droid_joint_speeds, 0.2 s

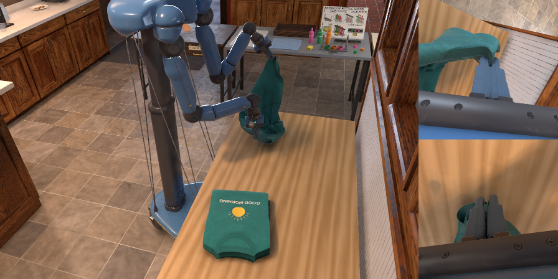R joints -34 5 93 -3 -93 -70, 427 -1 932, 11 0 -99, -97 -24 -11, 7. L joints 32 5 144 6 -112 -105, 432 405 1227, 57 23 -79, 78 14 61, 3. Torso joints 841. Base. Camera 686 -1541 2034, -27 77 -58, 95 30 -4

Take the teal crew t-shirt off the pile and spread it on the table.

[0.10, -0.17, 0.60, -0.14, -0.25, -0.08, 0.95, -0.06, 0.12, -0.04, 0.01, -0.07, 0.02, 1.00, 0.000, 0.000, 0.000, 0.00]
